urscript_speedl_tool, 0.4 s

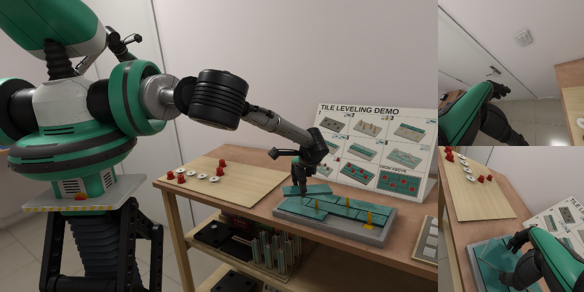R 192 458 835, -1 100 9, 3 -9 100, 42, tips 15 14 124, 24 71 125, 6 71 125, -10 43 56, -22 42 51. L -380 117 1343, 0 100 0, -18 0 -98, 96, tips 15 12 123, 21 -106 124, 4 -106 125, -13 -107 122, -28 -104 102. Base. Camera 1412, -4 33 94, 99 13 0

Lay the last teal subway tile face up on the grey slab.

speedl(in_tool([-0.172, -0.146, -0.008, -0.05, -0.10, 1.07]), a=5) # right
rq_move(183) # right
set_thumb([0.000, 0.000, 0.000]) # right
set_index([0.000, 0.000, 0.000]) # right
set_middle([0.000, 0.000, 0.000]) # right
set_ring([0.000, 0.000, 0.000]) # right
set_little([0.000, 0.000, 0.000]) # right
speedl(in_tool([0.000, 0.000, 0.000, 0.00, 0.00, 0.00]), a=5) # left
rq_move(0) # left
set_thumb([0.000, 0.000, 0.000]) # left
set_index([0.000, 0.000, 0.000]) # left
set_middle([0.000, 0.000, 0.000]) # left
set_ring([0.000, 0.000, 0.000]) # left
set_little([0.000, 0.000, 0.000]) # left
set_base([0.000, 0.000, 0.000])
